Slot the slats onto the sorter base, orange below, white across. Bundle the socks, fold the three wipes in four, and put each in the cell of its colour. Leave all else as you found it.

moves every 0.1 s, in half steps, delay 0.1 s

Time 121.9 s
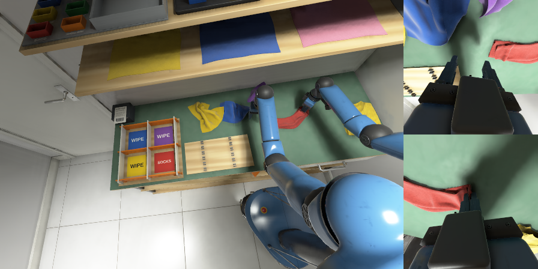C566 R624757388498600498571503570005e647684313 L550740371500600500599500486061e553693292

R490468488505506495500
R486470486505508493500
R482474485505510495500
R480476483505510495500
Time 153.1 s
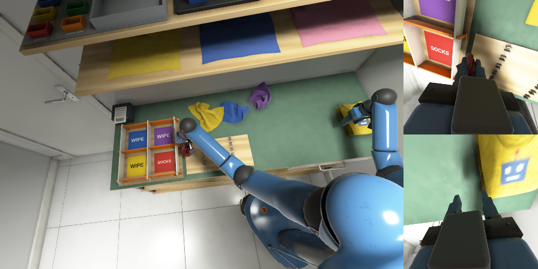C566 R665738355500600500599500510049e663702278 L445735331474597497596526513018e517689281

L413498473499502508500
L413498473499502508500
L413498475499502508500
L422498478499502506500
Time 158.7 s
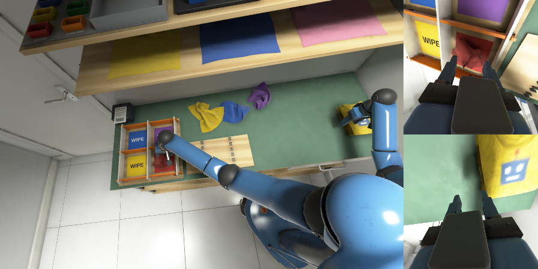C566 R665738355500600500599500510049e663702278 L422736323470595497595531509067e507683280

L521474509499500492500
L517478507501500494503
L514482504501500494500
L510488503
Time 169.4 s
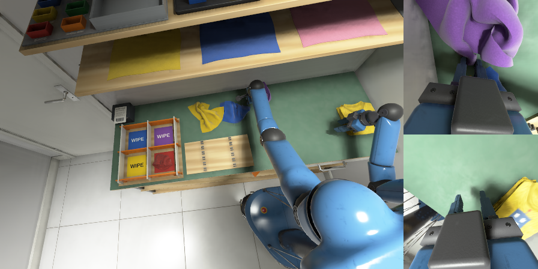C566 R651738351471594519556501583042e664719268 L546759411497597526509526404016e552686318

L501504496500500500490
L501502496500500500494
L501504496500500500494
L501506496
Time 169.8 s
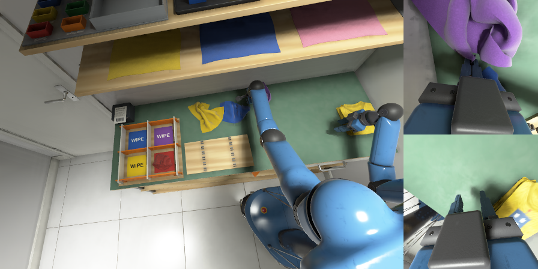C566 R651738351471594519556500583042e664719269 L546759410497596526509526404006e552687317

R500500500
L501508496
hold
hold
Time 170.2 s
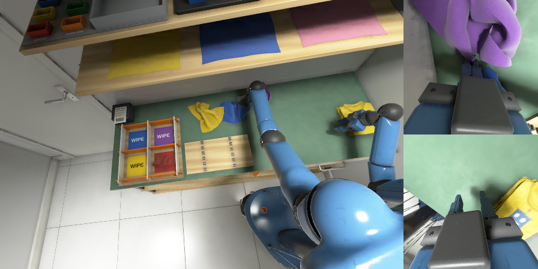C566 R651738351471594519556501583042e664719268 L546759410497596527509527404006e552688316

hold
L500492498500500500500
L503480494502500500500
L505464495506500501495
L507448495510500501500
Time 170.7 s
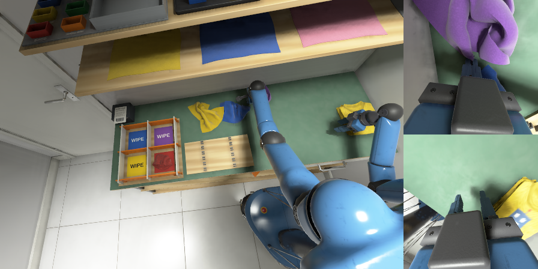C566 R651738351471594519556501583042e664719268 L546755409497596529509529405004e552691313

L511434494514500500500
L515426492516500500500
L521424493516500502500
L524426491518500503500
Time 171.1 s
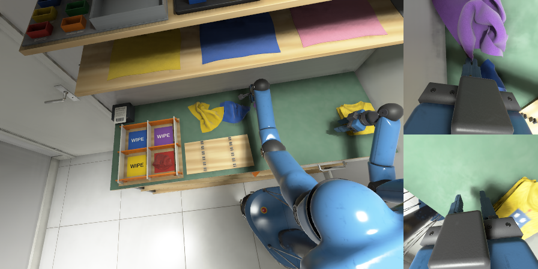C566 R651738351471594519556501583042e664719268 L549741408496592538509539408003e554698306

L526426492520500501500
L526424492520500501500
L526424492520500501500
L526426490520500501500
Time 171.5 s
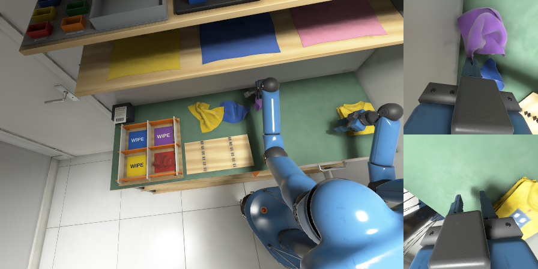C566 R651738351471594519556501583042e664719268 L554725406495585552508552415003e557702300

L526426490520502503500
L526426490520500503500
L528426490520500501500
L528426488520500501500
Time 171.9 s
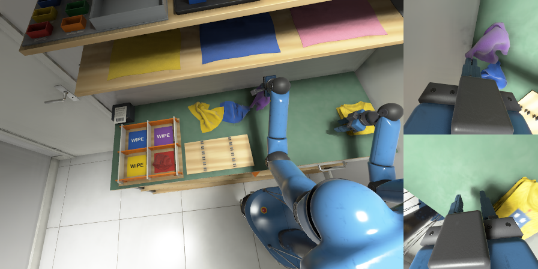C566 R651738351471594519556501583042e664719268 L560708404494576564507565424003e559704297

L530428486522500503500
L535430485524500504500
L535430483522500501500
L535430481522500501500
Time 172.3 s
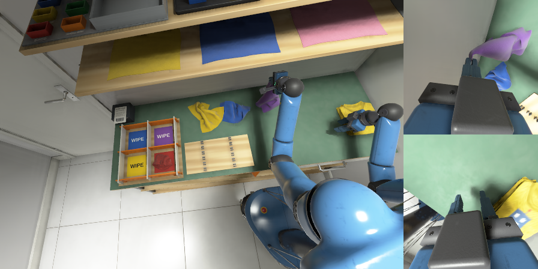C566 R651738351471594519556501583042e664719268 L567692401492564576506577436003e563705295

L537432481524500502500
L539432482524500502500
L539432480522500501500
L538434479522500503500
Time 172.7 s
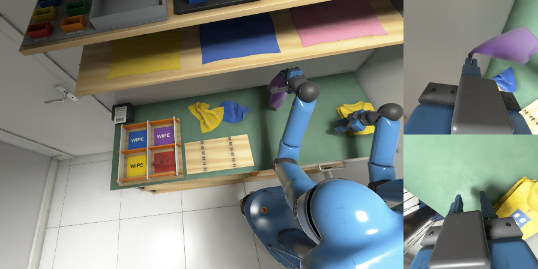C566 R651738351471594519556501583042e664719268 L576677396492550586505587450003e568706293

L533440481520500503500
L529446484518500501500
L522460489514500500500
L515472492510500501500
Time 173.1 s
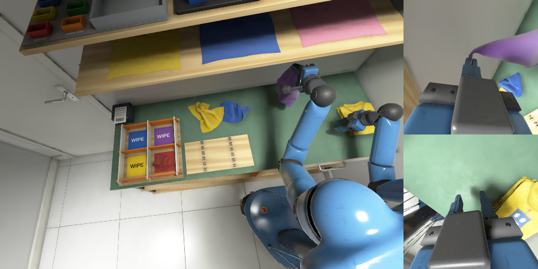C566 R651738351471594519556501583042e664719268 L583663392491536593504593464003e572706292

L507486495
hold
hold
hold
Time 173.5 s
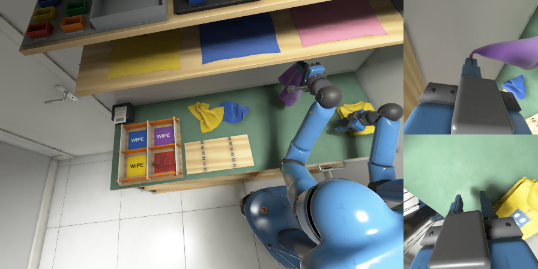C566 R651738351471594519556501583042e664719268 L584662392491534593503594466003e573706292

hold
hold
hold
hold
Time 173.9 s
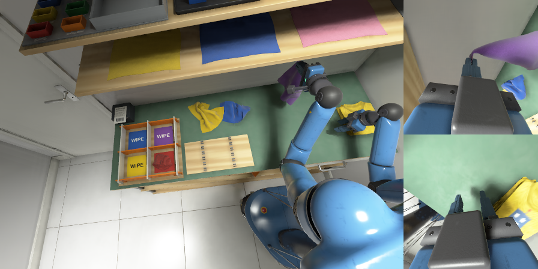C566 R651738351471594519556501583042e664719268 L584662392491534593503594466003e573706292

hold
hold
hold
hold
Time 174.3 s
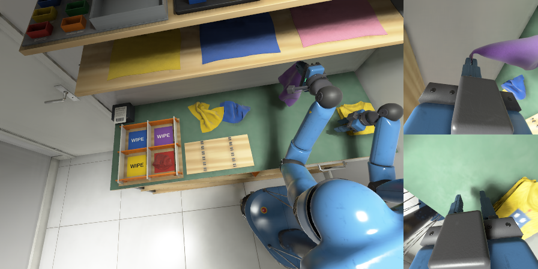C566 R651738351471594519556501583042e664719268 L584662392491535593503594466003e573706292

hold
hold
hold
hold
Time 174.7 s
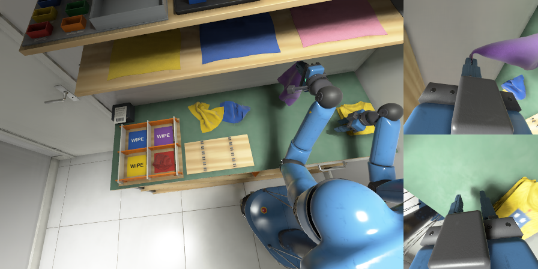C566 R651738351471594519556501583042e664719268 L584662392491535593503594466003e573706292

hold
hold
hold
hold
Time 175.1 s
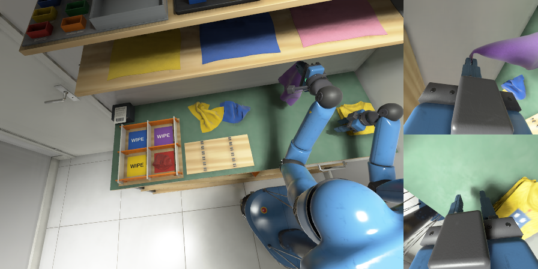C566 R651738351471594519556501583042e664719268 L584662392491535593503594466003e573706292

hold
hold
hold
hold
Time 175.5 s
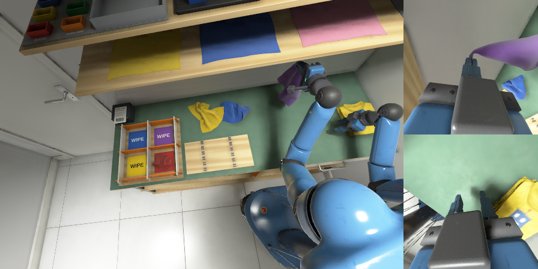C566 R651738351471594519556501583042e664719268 L584662392491535593503594466003e573706292

hold
hold
hold
hold
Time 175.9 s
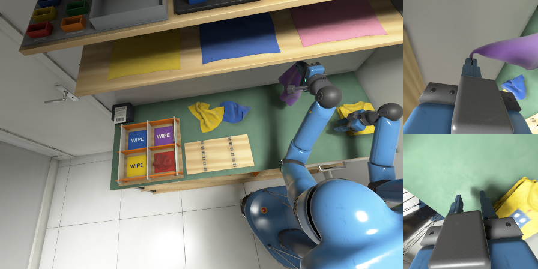C566 R651738351471594519556501583042e664719268 L584662392491535593503594466003e573706292

hold
hold
hold
hold
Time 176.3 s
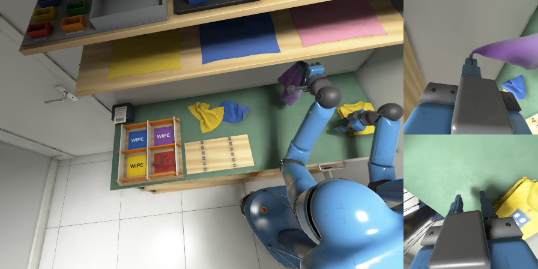C566 R651738351471594519556501583042e664719268 L584662392491535593503594466003e573706292

hold
hold
hold
L512502502
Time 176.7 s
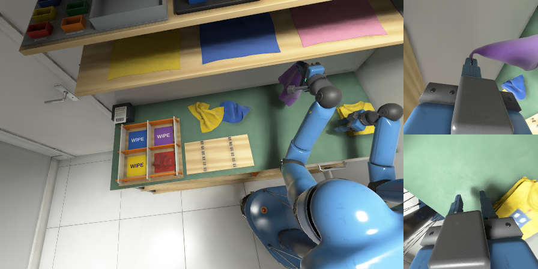C566 R651738351471594519556501583042e664719268 L584662392491535593503594466003e573706292

L523504506
L537508510498500500500
L547512511496500499500
L558516515494500499500
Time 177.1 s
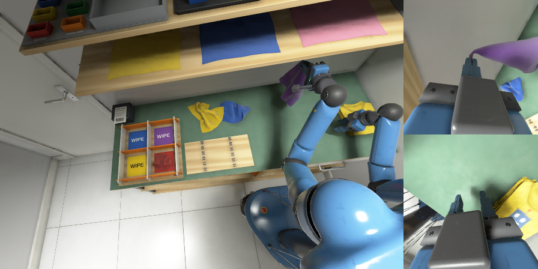C566 R651738351471594519556501583042e664719268 L592664393491536593503593464003e576704293

L564518516494502499500
L566518516494502499500
L565524512494500499500
L552538502492500499500
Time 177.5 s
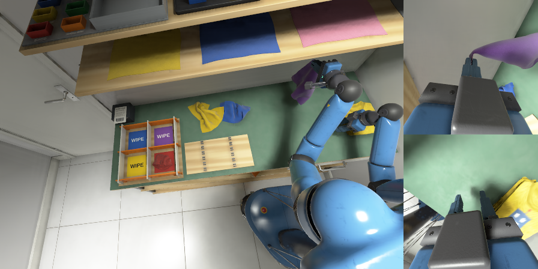C566 R651738351471594519556501583042e664719268 L608670397491541591504591459003e583701295

L532554487488500498500
L506560475486500498500
L485562465486500500500
L475560464486500500500
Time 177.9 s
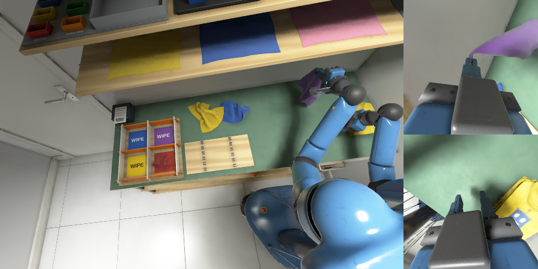C566 R651738351471594519556501583042e664719268 L609681392491549587504587451003e582704290

L473560464486500498500
L473560464486500498500
L475560464486500498500
L473560464486500500500
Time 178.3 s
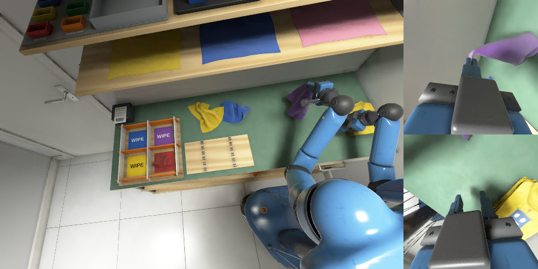C566 R651738351471594519556501583042e664719268 L603695384492558581506581442003e576710282

L473560464488500500500
L473560464488500498500
L475560462486500498500
L473560462486500500500
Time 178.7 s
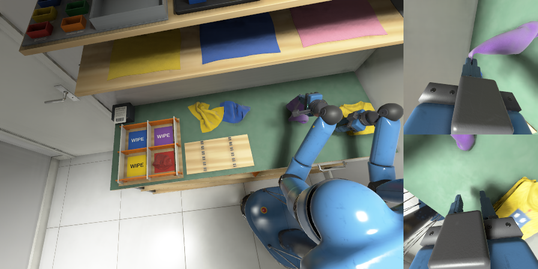C566 R651738351471594519556501583042e664719268 L597708376493566575506575435003e570714273

L473558462486500500500
L471556461486500498500
L471556461486500498500
L469556461486500500500
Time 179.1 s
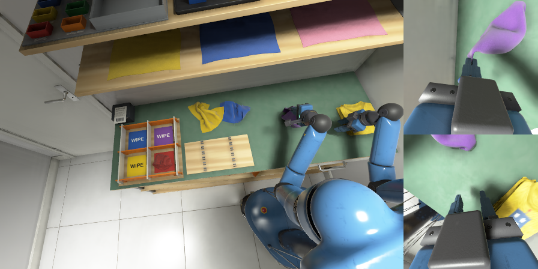C566 R651738351471594519556501583042e664719268 L591721367494573568507568427003e564717265

L468556459486500500500
L468556459486498498500
L468554459486498498500
L468554459486500500500
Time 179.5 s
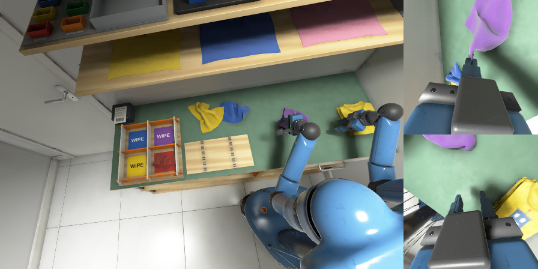C566 R651738351471594519556501583042e664719268 L583735357494581559508559420003e559719256

L468554459486500500500
L468552457486500498500
L468550457488500498500
L464546454490500500500
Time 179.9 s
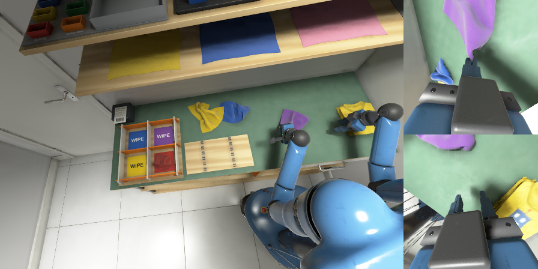C566 R651738351471594519556501583042e664719268 L576747348495586551508551414003e555719246

L463540452492500501500
L464530456494500499500
L468524461
L476516470498500500500
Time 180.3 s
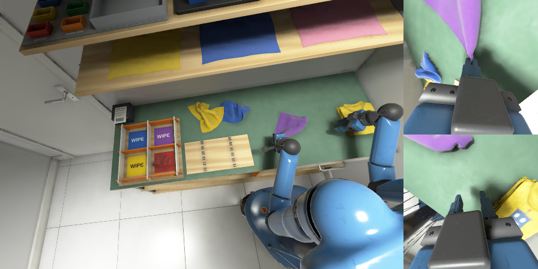C566 R651738351471594519556501583042e664719268 L568753338495588547508548412003e553718235

L483510479
L492506489
hold
hold
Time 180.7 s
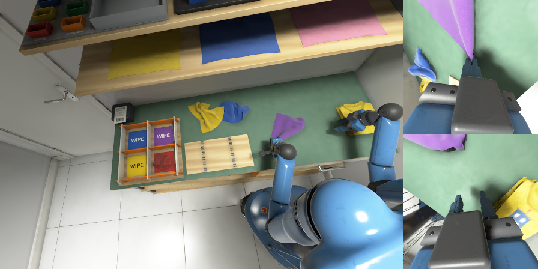C566 R651738351471594519556501583042e664719268 L567754336495588547508547412003e552718232

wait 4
R493500503500496498500
R487502508501490496497
R476502513499482496500
R469502518499474496500
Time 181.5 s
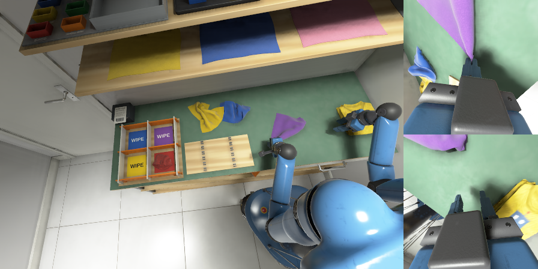C566 R649738352472594517552499586042e663718271 L567754336495588547508547412003e552718232

R462504521499470494500
R458506522499468492500
R456506524499466492500
R456504524499464492497
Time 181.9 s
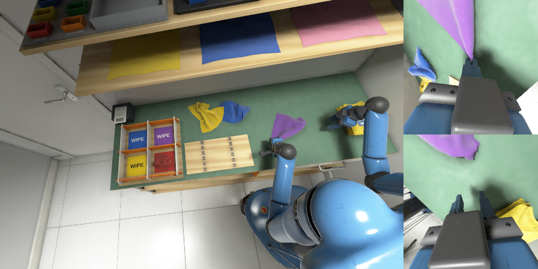C566 R639740357474596509527498596039e661717280 L567754336495588547508547412003e552718232

R458504524499466492500
R458504524499466492500
R458504524499466492500
R458506524499466492500
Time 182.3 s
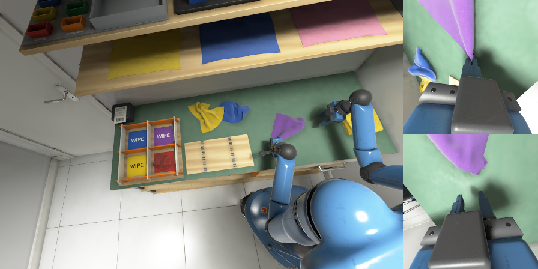C566 R630741363480598502500498600036e657714289 L567754336495588547508547412003e552718232

R456506522499466492500
R456504522499464492497
R456504522501464494500
R458504522503466494500
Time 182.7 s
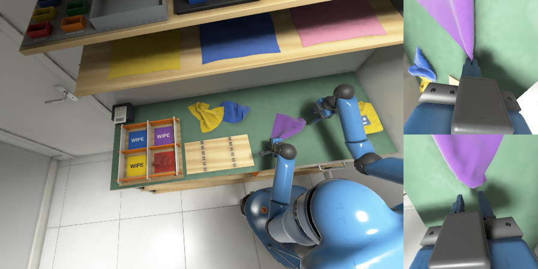C566 R620742368486599496473500596033e651709297 L567754336495588547508547412003e552718232

R459504520503466494500
R457506520503466496500
R457506520505466497500
R457504518505464497500
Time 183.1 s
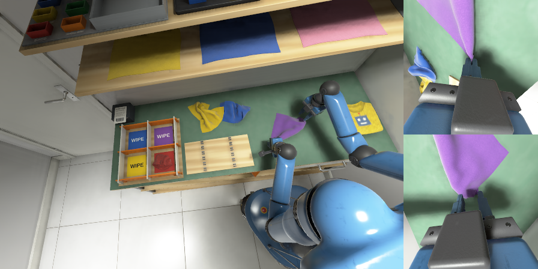C566 R611744372491599495448499586033e645705303 L567754336495588547508547412003e552718232

R457504518505464497500
R459506518505466497500
R457506518505466497500
R457506518505464497497
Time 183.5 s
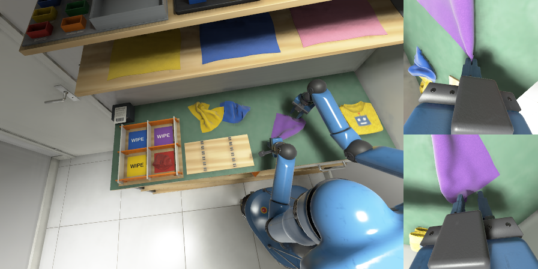C566 R602745376494600496429499571033e639701308 L567754336495588547508547412003e552718232

R457506518505464497500
R457504518505466497500
R461504516505470497500
R465504515505474497500
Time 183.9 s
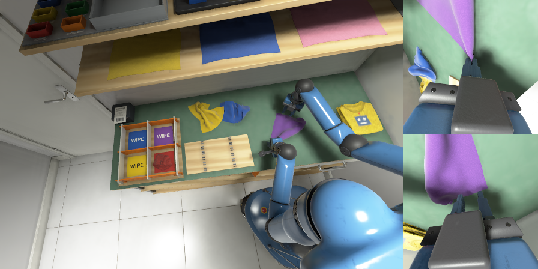C566 R592746380499600498412500547030e632695312 L567754336495588547508547412003e552718232

R474502510504480499500
R483502507502486500500
R491500503500492500500
hold
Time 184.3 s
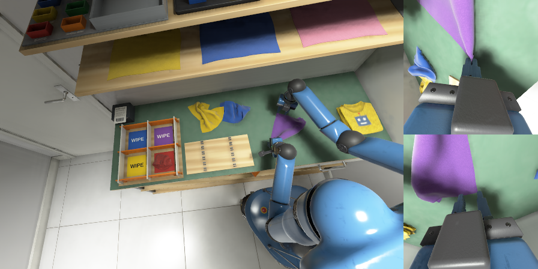C566 R587747382500600499407500536030e629692314 L567754336495588547508547412003e552718232

R500500500
hold
hold
R500514502
R497532504500498500500
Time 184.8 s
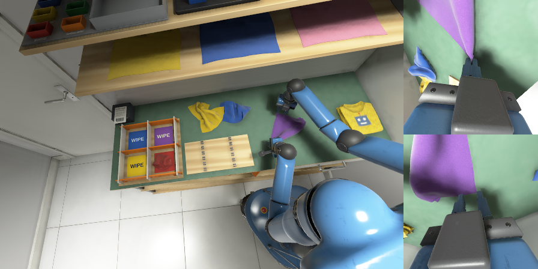C566 R587747382500600499407500536030e629692314 L567754336495588547508547412003e552718232

R497538504
R497536504502498500500
R498536502
R500534500
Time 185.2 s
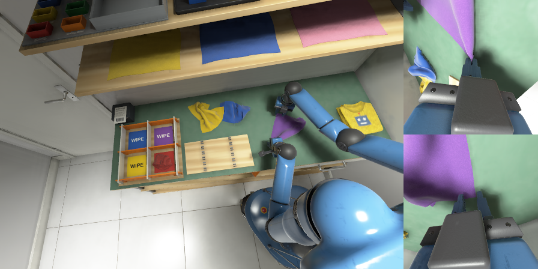C566 R587757383500600500406500535030e628691315 L567755336495588547508547412003e552718232

R500520500500500500500
hold
hold
hold
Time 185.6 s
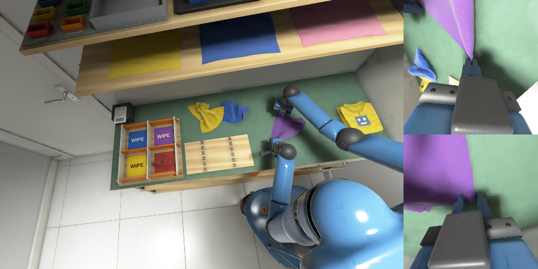C566 R587759383500600500406500535030e628690315 L567755336495588547508547412003e552718232

hold
R500504500
R500506500
R500506500
R500508500
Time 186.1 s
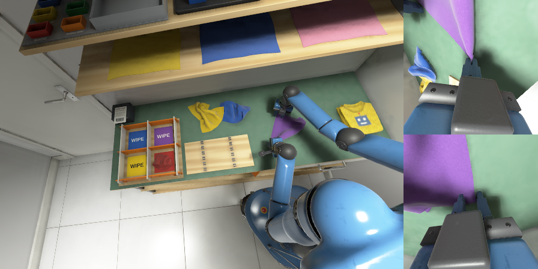C566 R587760383500600500406500535030e628690316 L567754336495588547508547412003e552718232

hold
R502506498500500500492
R504506499
R504506499500500502485
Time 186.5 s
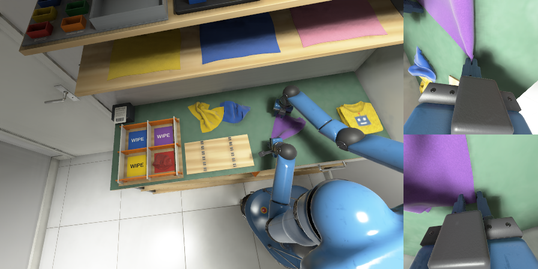C566 R587760383501600500406501535023e628690315 L567754336495588547508547412003e552718232

R504504499
R505506497500500500492
R505506497500500500493
R502506498500500500495
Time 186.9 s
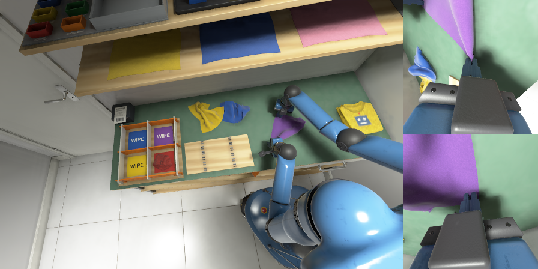C566 R588760382500600500406500535005e629691315 L567754336495588547508547412003e552718232

R502506498
R503506496
hold
hold
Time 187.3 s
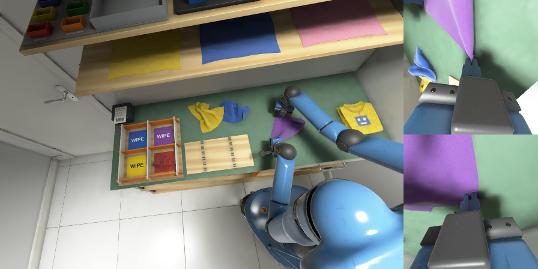C566 R589760382500600500406500535000e629692314 L567754336495588547508547412003e552718232

hold
hold
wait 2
R502492498500500500510
R503484496500500500524
